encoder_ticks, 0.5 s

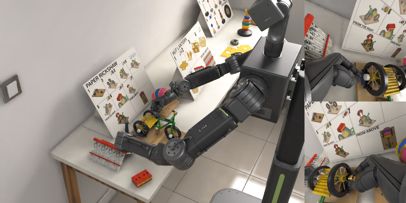R joints 41 29 -69 80 73 -20 66, 543 18 834, -12 91 -40, 94 -2 -35, 4, tips 12 27 104, 13 52 105, 5 37 55, -8 35 49, -18 34 44. L joints 38 44 -52 67 110 -50 27, 549 199 833, -25 -88 -40, -85 0 53, 0, tips 9 -37 103, 17 -42 105, 5 -37 57, -8 -35 51, -18 -33 46. Torso joints 761. Base. Camera -133 1268 1984, 39 -70 -60, -88 -48 0
2514,2380,1259,2955,2875,1817,2796,4,12,27,104,13,52,105,5,37,55,-8,35,49,-18,34,44,2477,2547,1454,2805,3297,1479,2353,0,9,-37,103,17,-42,105,5,-37,57,-8,-35,51,-18,-33,46,761,0,0,2048

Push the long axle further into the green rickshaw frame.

2511,2364,1257,2939,2867,1821,2795,0,13,32,103,14,47,103,5,37,56,-8,35,51,-17,34,45,2480,2543,1445,2826,3281,1494,2380,0,11,-39,102,17,-40,104,5,-37,58,-8,-34,51,-17,-34,47,761,0,0,2048
